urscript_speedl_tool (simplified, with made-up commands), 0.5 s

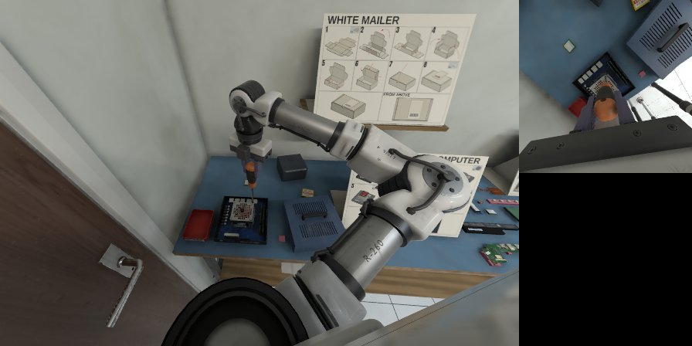R -24 380 391, 1 100 0, 86 0 -51, 31. Base. Head -16 45. Camera 623, 0 71 71, 100 0 0

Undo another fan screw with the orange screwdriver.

speedl(in_tool([0.001, -0.006, 0.000, 0.00, 0.00, -2.06]), a=5)
rq_move(205)
set_base([0.000, 0.000, 0.000])
set_head([0.00, 0.00])
